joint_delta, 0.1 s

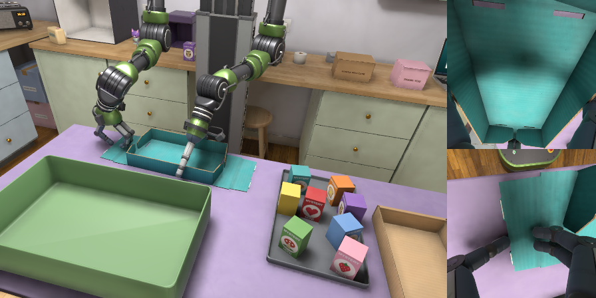R joints -3 3 84 -30 -91 -83, 478 -228 5, 1 18 -98, 5 98 18, 32, tips 0 -25 129, 12 24 130, -12 25 130. L joints -21 -1 90 -5 -49 -155, 490 37 22, -2 -20 -98, 100 -4 -1, 126, tips 0 103 126, 12 -102 128, -12 -104 127. Torso joints 718. Base. Camera 1205 279 577, -81 -15 -57, -23 97 6

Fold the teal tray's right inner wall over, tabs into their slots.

R491500511511487503501t500500501i500500500m500500500 L501496482500530502500t500499500i500507505m500501501 T499 B500500500
